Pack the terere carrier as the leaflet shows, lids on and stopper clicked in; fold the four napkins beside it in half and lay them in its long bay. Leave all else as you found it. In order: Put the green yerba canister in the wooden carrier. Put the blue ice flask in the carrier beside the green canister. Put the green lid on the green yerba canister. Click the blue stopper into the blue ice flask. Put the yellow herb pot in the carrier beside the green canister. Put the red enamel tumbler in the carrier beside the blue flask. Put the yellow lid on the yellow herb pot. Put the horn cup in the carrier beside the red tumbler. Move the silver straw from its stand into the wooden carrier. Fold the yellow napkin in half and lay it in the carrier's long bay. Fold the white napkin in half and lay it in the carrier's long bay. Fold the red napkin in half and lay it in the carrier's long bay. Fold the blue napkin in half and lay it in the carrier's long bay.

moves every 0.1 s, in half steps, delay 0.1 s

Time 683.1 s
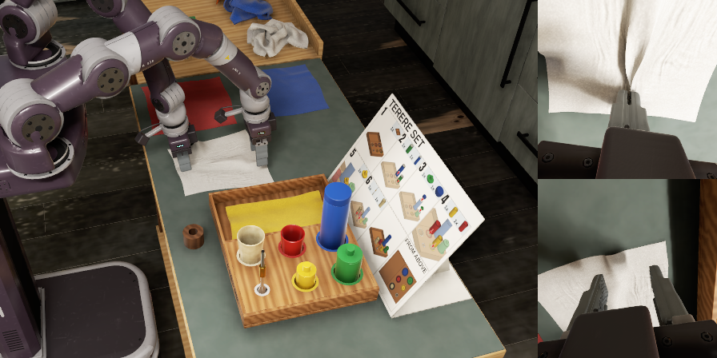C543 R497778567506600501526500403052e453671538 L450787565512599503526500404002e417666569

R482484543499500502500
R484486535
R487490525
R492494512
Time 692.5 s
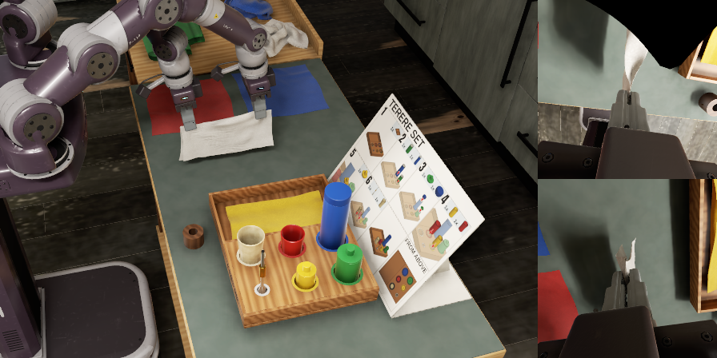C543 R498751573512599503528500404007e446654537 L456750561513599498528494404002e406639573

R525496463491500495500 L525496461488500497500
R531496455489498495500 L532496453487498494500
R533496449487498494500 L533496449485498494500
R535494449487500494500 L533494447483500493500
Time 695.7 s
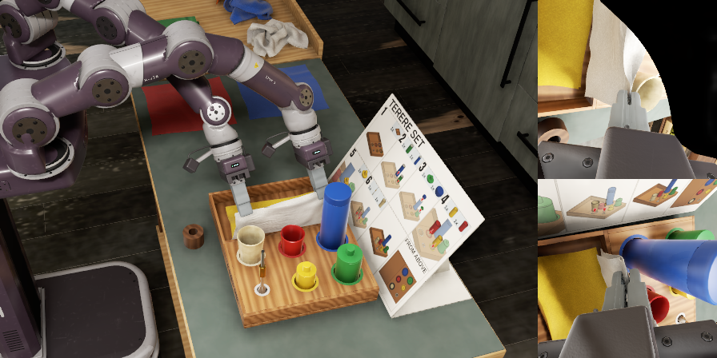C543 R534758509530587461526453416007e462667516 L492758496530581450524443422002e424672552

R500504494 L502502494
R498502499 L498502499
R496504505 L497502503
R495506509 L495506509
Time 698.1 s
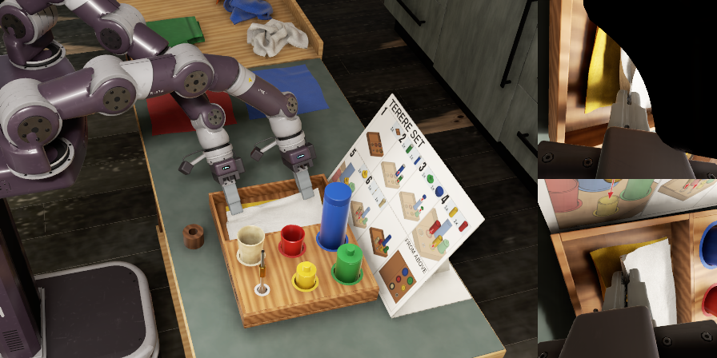C543 R527780532530587461526453416007e460688529 L486780518530581450524443422002e421685563

R496504507 L496504507
hold
hold
hold
R498496501 L497498503
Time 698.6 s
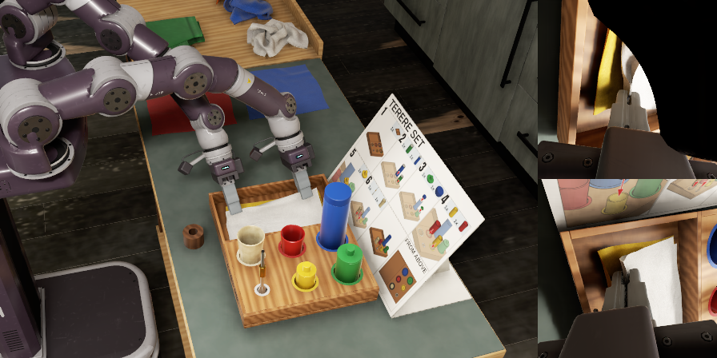C543 R527781533531587461526453416007e460689530 L485781520530581450524443422002e421686564

R496496505500500500513 L496498505500500500514
R496496507 L496498507
R496498507 L496498507
R497496503 L496496505
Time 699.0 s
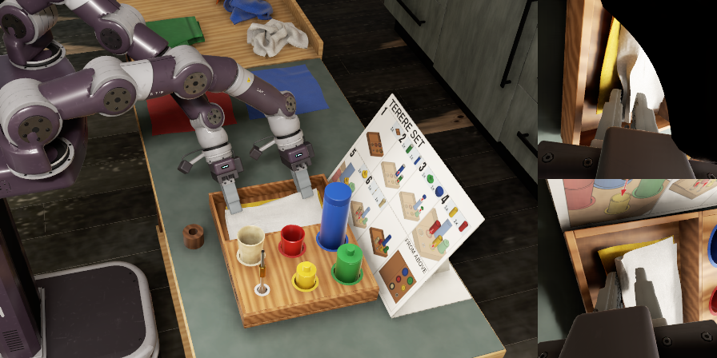C543 R527781534530587461526453416020e460690531 L485781521530581450524443422016e420686565

R496494501 L497494503
R493490502 L495490505
R492482508 L493482509
R490472512 L490476514
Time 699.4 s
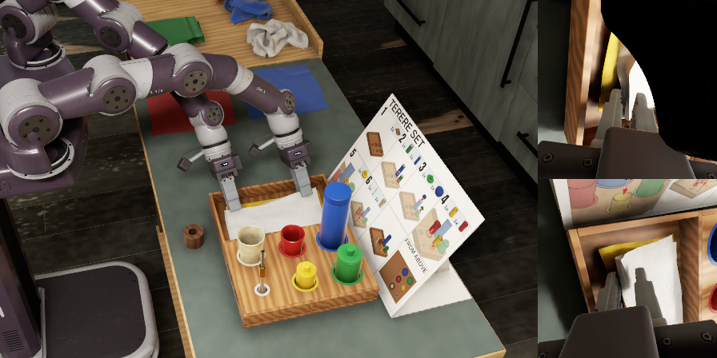C543 R526780535531587461526453416020e459689531 L484780522530581450524443422016e420685565

R488468513 L489470518
R486466515 L486470519
R483468516500500500536 L486470519500500500540
R481472522503500503500 L481474524506500502500
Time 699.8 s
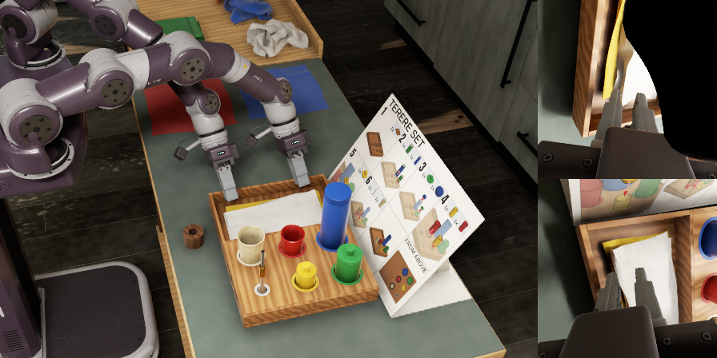C543 R524773538531587461526453416020e458683533 L482774526530581450524443422016e417679568

R477478529509502505500 L477478531512500503500
R471484538513502506500 L473484538515500506500
R467488543515500506500 L467488543519500507500
R467488545517500507500 L466488547521500508500
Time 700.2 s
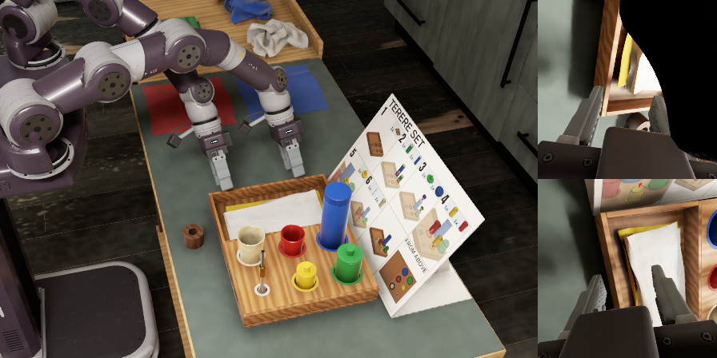C543 R519770544528590467527460413056e456676534 L477770533528586457526450417056e415671569

R467488545517500507500 L464488546521500508500
R466490547517500507500 L464490546521500508500
R466490547519500507500 L464490546521502508500
R467490545519500507500 L464490546521502508500
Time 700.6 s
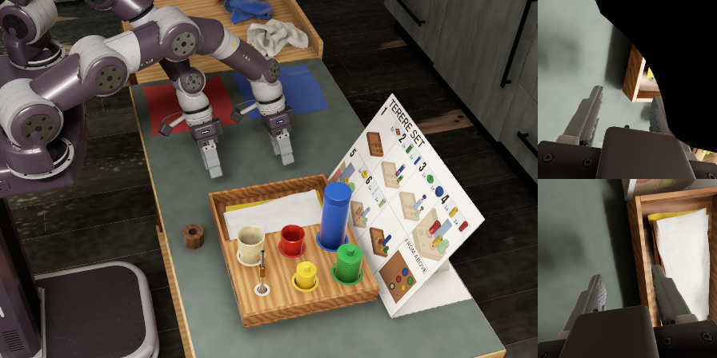C543 R513768554524595478529472409056e453671536 L470768542523592469528463411056e414662570

R466490547517500507500 L466492547521500508500
R461496551513502506500 L463498552517500507500
R460502555511502505500 L460502555513500506500
R459506557507502504500 L459506559511502505500e490488522
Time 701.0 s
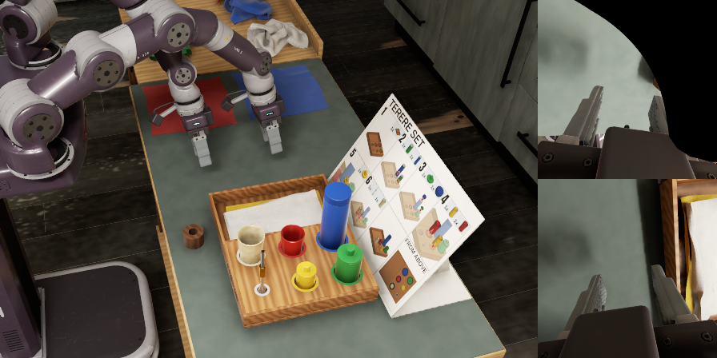C543 R505767565520597488529483406056e451667539 L463767553519596481528476407056e414654572

R457506559507502504500 L458508561511502505500e489492524
R457506559507500504500 L456510562511502505500
R457506559507500504500 L456508560510502503500
R457508559505502504500 L456510560510500503500
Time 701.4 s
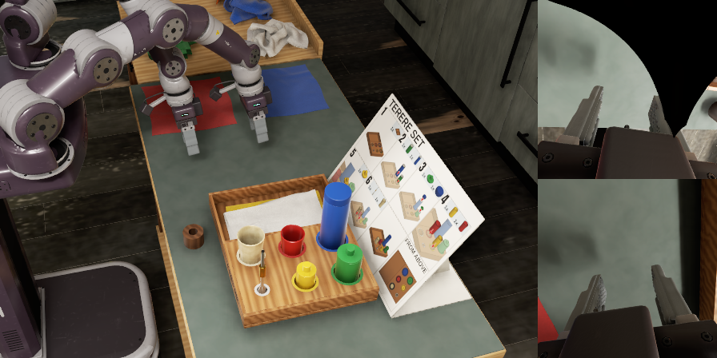C543 R497768577517598493528488405056e446669544 L454768565516598487528483405056e411652576

R457508559507502504500 L458508561509500505500
R457510557507500504500 L458508561511502505500
R459508559507500504500 L456510560511502505500
R457508557507502504500 L456510560509500505500
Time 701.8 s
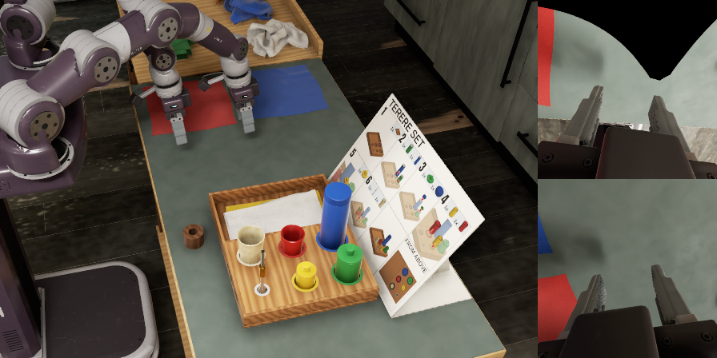C543 R488771590514599496528492404056e442672550 L445770578513599493527490404056e408651582

R457506557507502504500 L456510560509500505500
R457506559505500504500 L458508561512502503500
R459506557505500504500 L459508559512502503500
R465506544505502504500e489520511 L466508549e501500525
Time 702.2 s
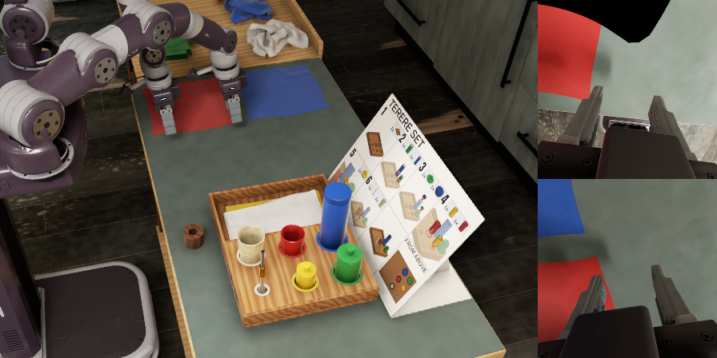C543 R479772603512599500527497404056e437678555 L436772591510599499526496404056e408650588

R475504530506502502500e490514514 L474506534505500504500e489506518
R487502515504500501500 L484502519
R495500505 L492500506
hold
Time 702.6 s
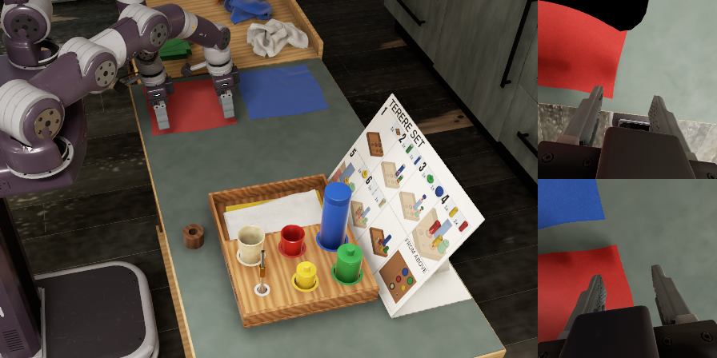C543 R475773609510599502526500403056e434681558 L432773597509600502526499404056e407650591

hold
hold
hold
R499496496
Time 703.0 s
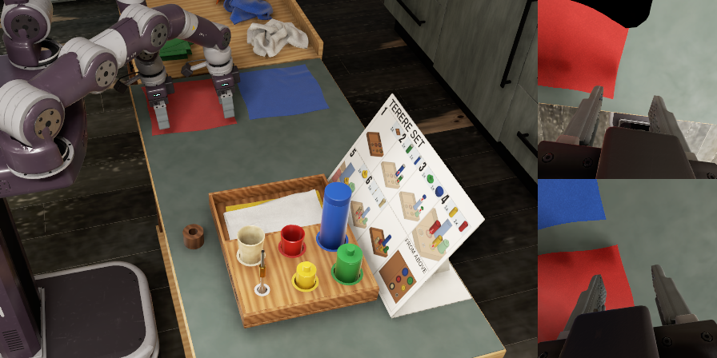C543 R475774609510599503526500403056e434681558 L432773597509600502526500404056e407650592

hold
hold
hold
L499498498 B500504500
B499516500
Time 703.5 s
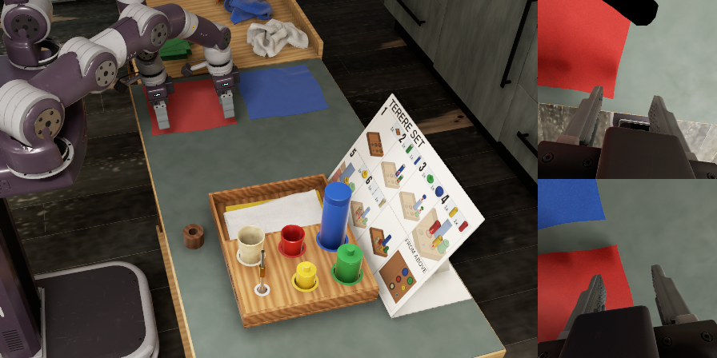C543 R475773609510599503526500403056e435681558 L432773597509600502526500404056e407650592

B499531500
B499544500
B498553500
B498554500
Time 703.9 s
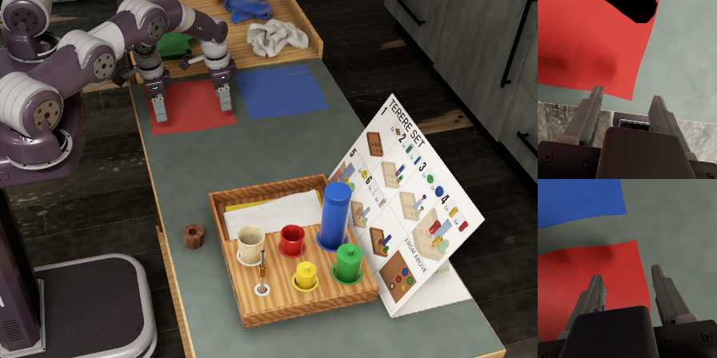C543 R472773619510599503526500403056e431681569 L429773607509600502526500404056e403650603

B498549499
B499538500
B499523500
hold
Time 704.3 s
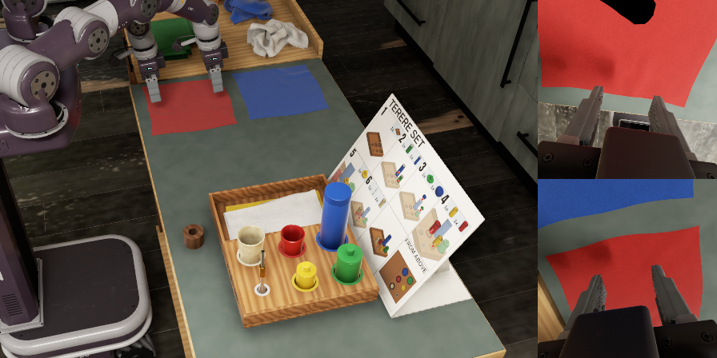C543 R465774640510599502526499403056e425681589 L422774628509600501526499404056e397650622

hold
hold
hold
hold
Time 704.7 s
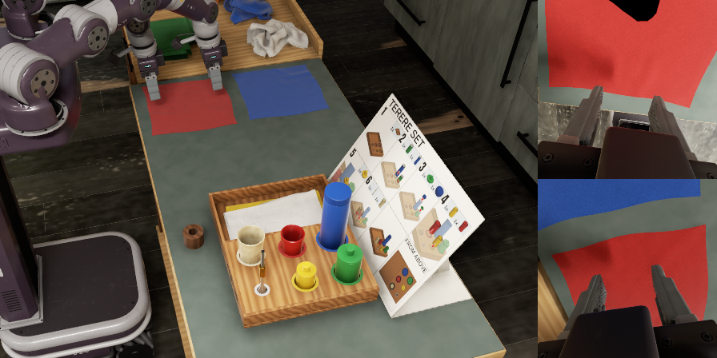C543 R465773640510599503526500403056e424681590 L422773629509600502526500404056e396650624

hold
hold
hold
hold
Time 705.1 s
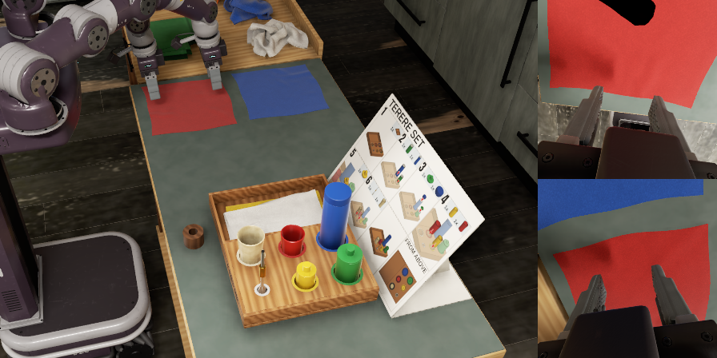C543 R465773641510599503526500403056e424681591 L422773630509600502526499404056e396650624

hold
R501506498500500500490 L498506499500500500490
R501516498 L501516498
R503528497 L502526499
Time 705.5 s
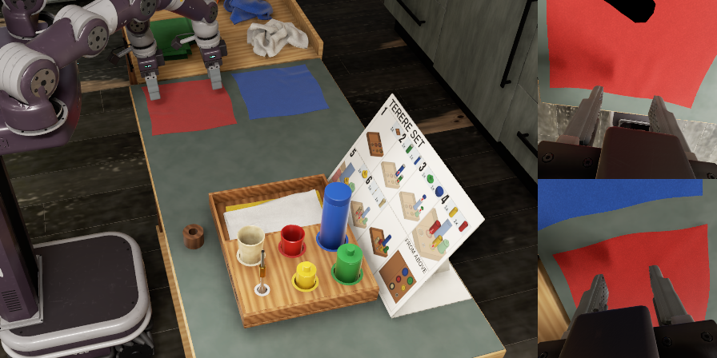C543 R465774641510599503526500403046e424682591 L421774629509600502526500404051e397650624

R503534497499500502500 L502532499499500502500
R503536497 L502534499
R503536497 L501534498
R503532497 L500530500502502501500
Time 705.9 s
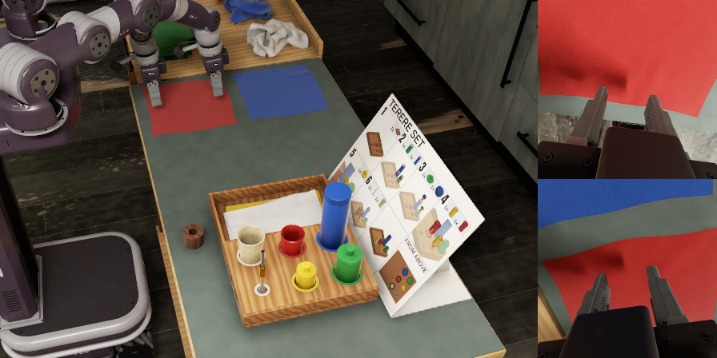C543 R466781641509600502526500403046e425690590 L422781630507600501526499404046e401656625

R501526496 L498524499
R501522498 L501518498
R501518498 L499516498
R499512498 L499512498
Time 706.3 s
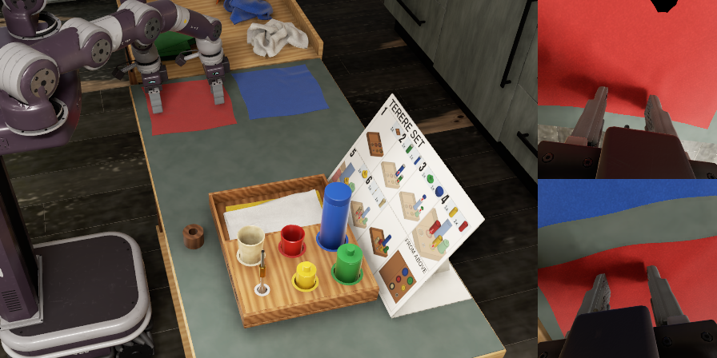C543 R466787641509600502526500403046e425697590 L423787630507600502525500403046e402662625

R499508498 L499508498
hold
hold
R499504498499500502492 L498504499500498500492
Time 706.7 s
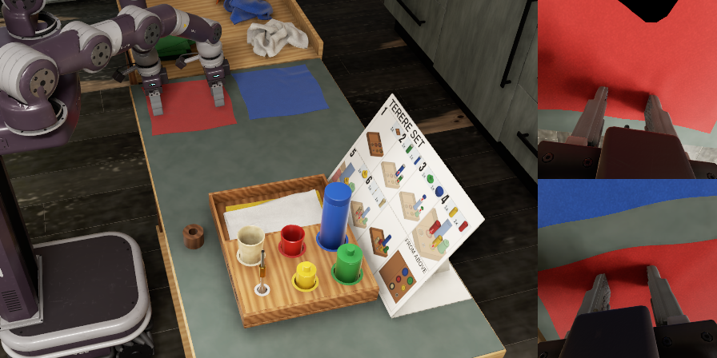C543 R466789641509600502526500403046e425700590 L423788630507600502525500403046e402664625

hold
L498504499500500500500
hold
R499504498500500500494 L498504499500500500494
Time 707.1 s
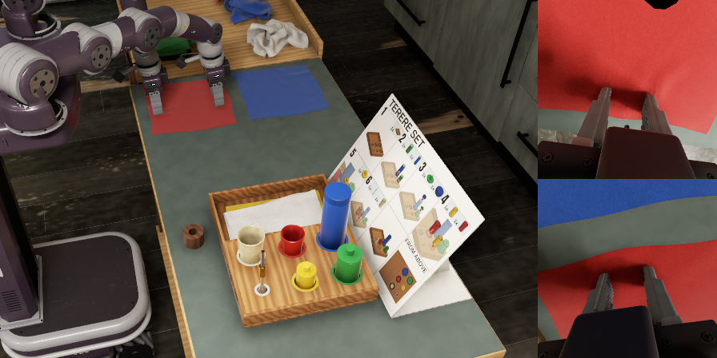C543 R466789641508600502526500403039e425701590 L423788630507600502526500403039e403664625

hold
hold
R499504498500500500493 L498504499500500500492
hold
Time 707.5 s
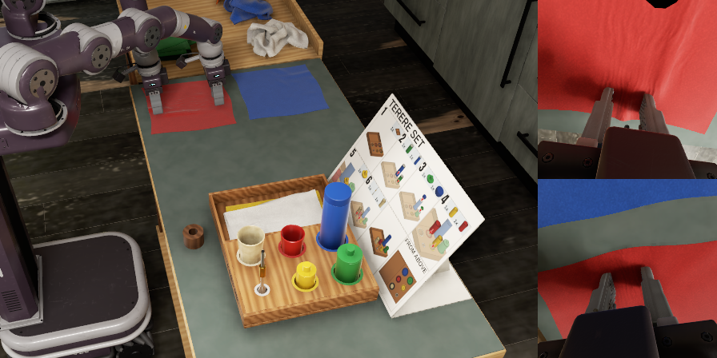C543 R466789641508600502526500403033e425701589 L423788630507600502526500403034e403664625

hold
hold
R499504498500500500493 L498504499500500500494
hold
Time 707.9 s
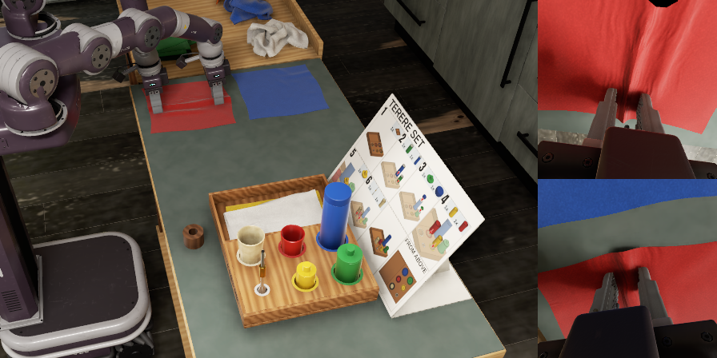C543 R466789641508600502526500404027e425701589 L423788630507600502526500403026e403664625

hold
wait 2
R498498499 L498498499
hold
R500498500500500500503
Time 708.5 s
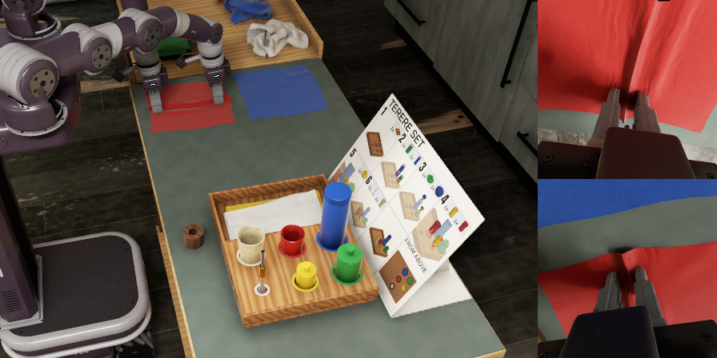C543 R466789641508600502526499404020e425701589 L422788630506600502526500403020e403663625

R499498498
L501500498
R499498498501500498497
hold
